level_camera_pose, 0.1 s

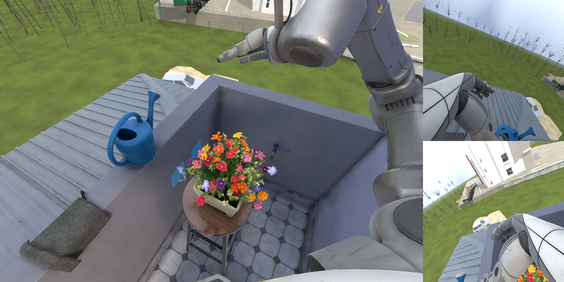R 50 196 465, -76 49 43, 57 17 81, 71, tips 12 7 134, 25 94 136, 6 95 135, -11 95 131. L -316 107 206, 26 57 78, 95 -2 -30, 104, tips 9 10 133, 25 -112 135, 7 -113 135, -11 -113 131. Head -17 48. Camera 1596, 0 74 67, 100 0 0
R512549366424549543557517581071t500500500i500500500m500500500r500500500 L421527301526557578595498470104t500500500i500500500m500500500r500500500 E500500

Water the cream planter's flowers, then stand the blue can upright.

R500556367429553546567532567052t502511500i500490500m500489500r500489500
